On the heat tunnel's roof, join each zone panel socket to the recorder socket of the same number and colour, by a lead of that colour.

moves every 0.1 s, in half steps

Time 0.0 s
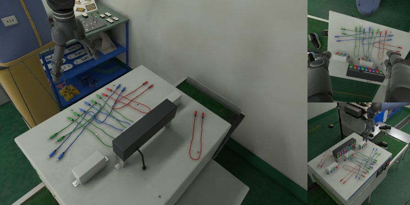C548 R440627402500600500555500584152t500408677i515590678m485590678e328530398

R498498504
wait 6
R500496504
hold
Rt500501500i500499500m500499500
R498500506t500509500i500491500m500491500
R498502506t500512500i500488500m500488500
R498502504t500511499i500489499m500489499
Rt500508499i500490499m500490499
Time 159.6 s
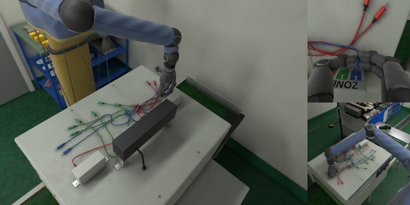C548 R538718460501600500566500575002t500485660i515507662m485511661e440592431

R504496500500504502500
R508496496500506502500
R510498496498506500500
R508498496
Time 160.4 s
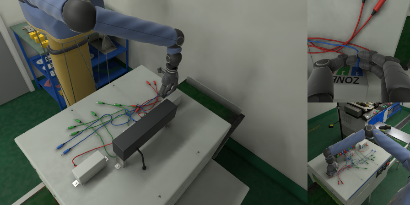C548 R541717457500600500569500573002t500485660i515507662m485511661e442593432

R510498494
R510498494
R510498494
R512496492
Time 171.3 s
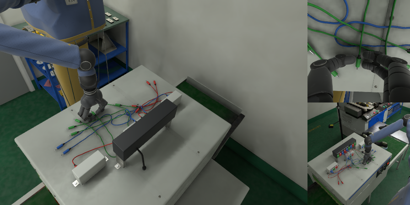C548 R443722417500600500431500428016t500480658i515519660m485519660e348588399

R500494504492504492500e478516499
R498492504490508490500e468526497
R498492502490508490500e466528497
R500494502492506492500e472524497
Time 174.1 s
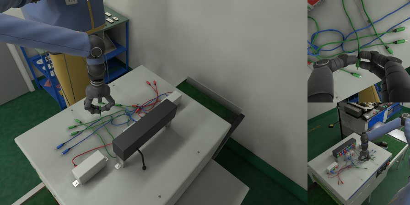C548 R453710416496600493401495488003t500485659i515510660m485512660e356585399

R540488495502592510500t500509495m500491496e572484508
R536492495504590508500e564484510
R534496495504592506500t500510494i500492496m500490495e552490509
R536492495504592504500e536506503
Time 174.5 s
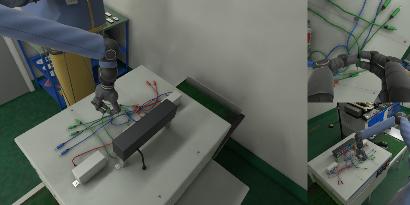C548 R460709414488599502415489551003t500485659i515510660m485512660e370580402

R534498497506592504500t500511493i500491495e518532496
R536498495508592502500e504540492
R534500493508592502500t500512493m500489494e496542490
R534500493508592500500e484546488
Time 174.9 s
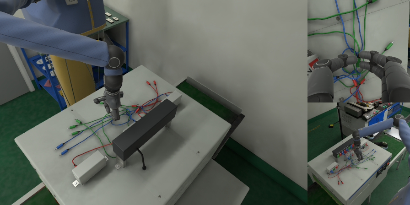C548 R468709412492599515465483592003t500486659i515509660m485512660e372586401

R534500495508590498500t500513492i500490494m500488493e476544489
R534502493508592496500e464550487
R534504493508590494500e464550489
R536512489506590494500t500514491i500489494m500487493e460552489
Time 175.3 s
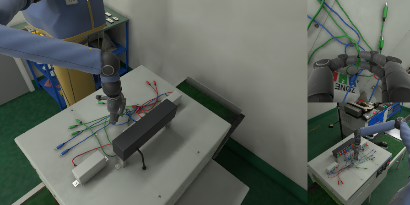C548 R476710410506597521528478593003t500486659i515509660m485512660e366595398

R538518487504584494500e466550491
R534526483504562494500t500515490i500488493m500486492
R529530479502540494500
R524524481500520496500
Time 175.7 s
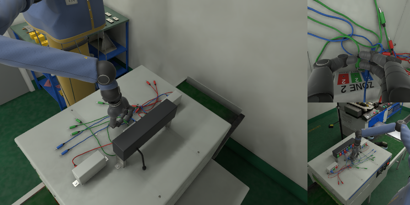C548 R483716406517597519562474574003t500486659i515509660m485512660e362604397

R518512488t500517489i500487492m500485492
R512500494
Rt500518488i500486491m500484491
R500496502
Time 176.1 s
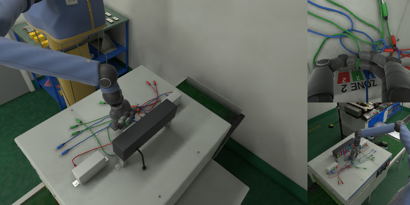C548 R485717404518597519563474573002t500486659i515509661m485512661e363605397

Rt500519487i500485490m500483490
hold
hold
R504498502500502500500t500520486i500484489m500482489
R506496498500504500500
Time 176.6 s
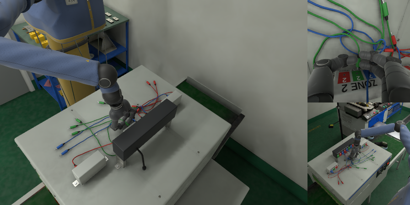C548 R485717404518597518563474573002t500486659i515509660m485512661e364606397

R508496496500504502500
R508496496500504502500
R508496496
R508496496
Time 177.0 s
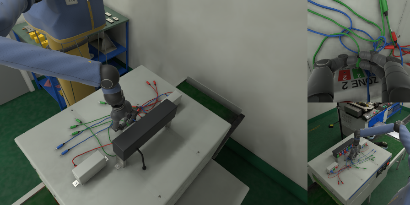C548 R487717402518597518565474571002t500486659i515509660m485512661e365606397

R508496496
R508498496
R508498496
R508496496
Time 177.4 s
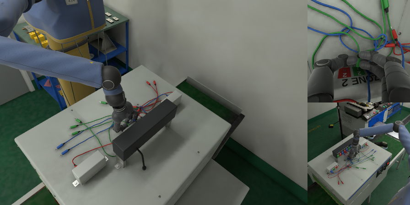C548 R488717401518597518565474571002t500486659i515509660m485512661e367606398

R510496494
R510496492
R510496492
R512496490
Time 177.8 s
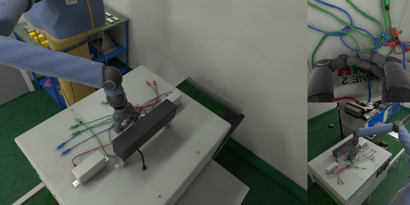C548 R489717400518597518565475572002t500486659i515509660m485512661e369606398

R514496488
R516496488
R514494490
R512494492
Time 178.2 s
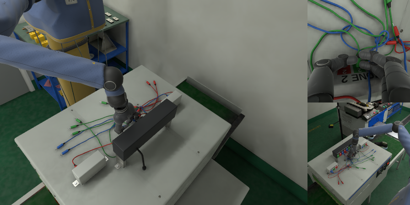C548 R490717399518597518564475572002t500486659i515509660m485512661e370606398

R508494494502504500500e508494502
R506494498e502498500
R504494500e500498500
R502494500e500502500
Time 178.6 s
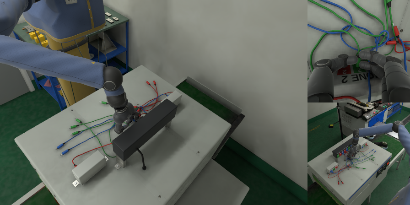C548 R490718399519597517564475572002t500486659i515509660m485512661e369605398

R502494502
R502494502
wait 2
R500494504t500519487i500485490m500482490
Rt500509492i500495494m500492494
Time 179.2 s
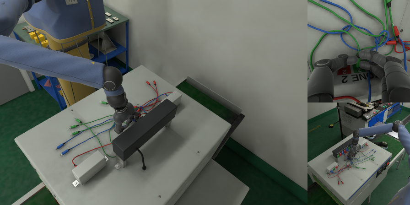C548 R490717399519597517564475572002t500486659i515509660m485512661e369605398

Rt500493497i500510498m500507498
Rt500484501i500514499m500514499
Rt500482503i500518501m500518501
R500490502t500488503i500513502m500517501
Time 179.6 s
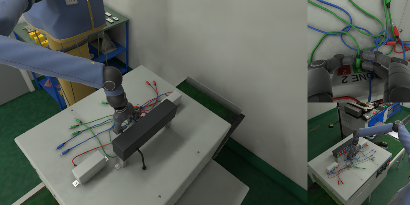C548 R490717400519597518565474572026t500473659i515521659m485523659e368605398

R500478502t500496501m500512501
R500458504t500500499m500508500
R498428508
R494404510500498500500t500501499m500502500
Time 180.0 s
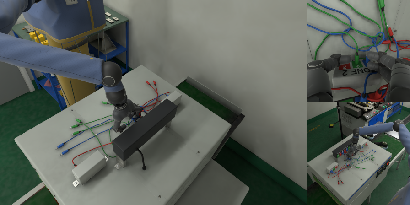C548 R490710400519597518565474571040t500469659i515528660m485534660e367602398

R484394518500486502500m500499500e488446504
R477398529500468502500m500497500e498438508
R473426545498442502500m500496500e512446510
R477454557498420504500m500495500e536452513
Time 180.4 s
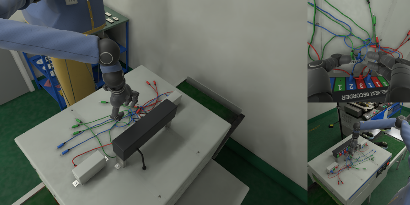C548 R485691405514597520547475585038t500470659i515528660m485533660e365590399

R493466556498410504500e565450518
R511464552496406504500e583444526
R521462549496406502500e591442532
R523464547496406502500m500499500e591444536
